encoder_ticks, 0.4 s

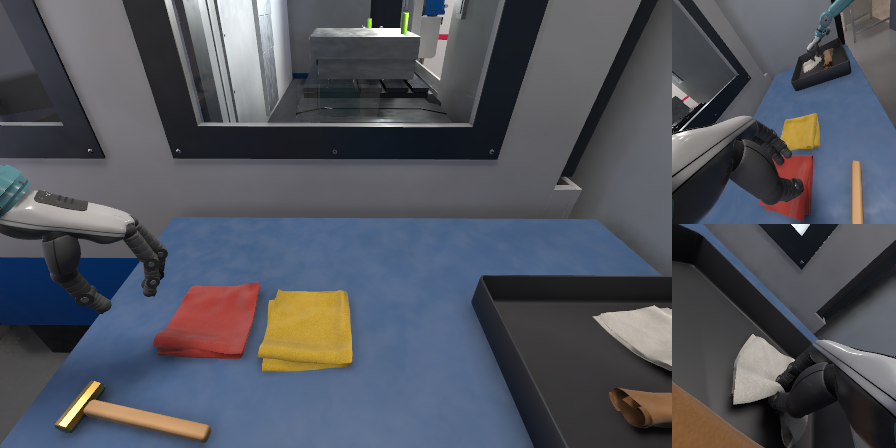R joints 94 97 -97 98 87 -32 2, 478 -555 32, 9 0 -100, 100 -1 9, 1, tips 16 34 125, 22 49 125, 7 50 126. L joints 96 72 -66 113 111 -73 -10, 458 250 187, -15 -9 -98, -58 82 1, 32, tips 15 -23 124, 21 -70 126, 4 -71 125. Torso joints 201. Base. Head 0 36. Camera 202 0 470, 81 0 -58, 0 -100 0
3115,3156,942,3163,3041,1688,2073,1,16,34,125,22,49,125,7,50,126,3136,2863,1302,3337,3313,1221,1939,32,15,-23,124,21,-70,126,4,-71,125,201,0,0,2048,2047,2453

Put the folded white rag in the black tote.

3115,3162,944,3169,3041,1686,2073,52,15,11,124,21,81,126,4,81,125,3136,2863,1302,3337,3313,1221,1939,32,15,-23,124,21,-71,126,4,-70,125,201,0,0,2048,2047,2453
